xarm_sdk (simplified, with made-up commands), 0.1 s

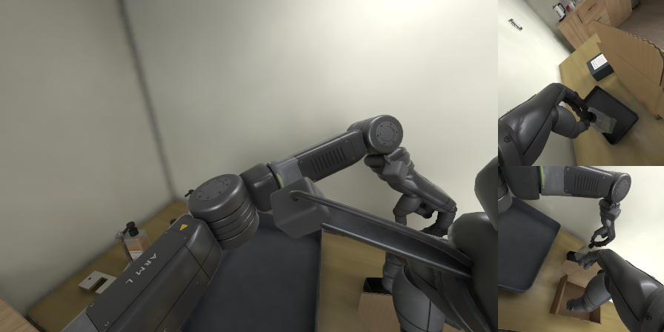R 335 -39 1058, 0 1 -100, 99 -13 0, 75, tips 15 2 125, 24 91 125, 6 91 126, -10 40 66, -21 39 60. L 571 -121 991, 0 0 -100, -5 100 0, 13, tips 15 -29 124, 23 -60 125, 6 -56 125, -10 -43 56, -22 -42 51. Base. Head 25 14. Camera 171 39 1293, 82 42 -40, 42 -90 -8
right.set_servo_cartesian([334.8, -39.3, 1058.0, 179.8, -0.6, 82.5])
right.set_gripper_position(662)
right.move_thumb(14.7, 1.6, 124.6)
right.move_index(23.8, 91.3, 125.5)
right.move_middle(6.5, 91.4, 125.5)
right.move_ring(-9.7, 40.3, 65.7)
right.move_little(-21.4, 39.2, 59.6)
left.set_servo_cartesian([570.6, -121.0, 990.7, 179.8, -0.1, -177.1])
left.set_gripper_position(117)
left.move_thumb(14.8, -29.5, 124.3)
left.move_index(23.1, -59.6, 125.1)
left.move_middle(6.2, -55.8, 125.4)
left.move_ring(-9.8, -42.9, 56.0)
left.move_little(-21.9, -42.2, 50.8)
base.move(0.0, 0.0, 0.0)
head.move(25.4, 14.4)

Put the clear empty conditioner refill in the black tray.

right.set_servo_cartesian([334.7, -39.2, 1058.0, 179.8, -0.6, 82.5])
right.set_gripper_position(664)
right.move_thumb(14.8, 1.0, 124.6)
right.move_index(23.8, 91.4, 125.5)
right.move_middle(6.4, 91.6, 125.6)
right.move_ring(-9.8, 40.1, 65.0)
right.move_little(-21.3, 39.2, 59.0)
left.set_servo_cartesian([569.0, -124.3, 989.0, 179.8, -0.2, -179.0])
left.set_gripper_position(5)
left.move_thumb(15.9, -42.3, 120.8)
left.move_index(22.4, -52.1, 122.7)
left.move_middle(5.7, -51.0, 123.5)
left.move_ring(-10.0, -42.7, 55.9)
left.move_little(-21.2, -41.4, 51.3)
head.move(25.2, 14.4)
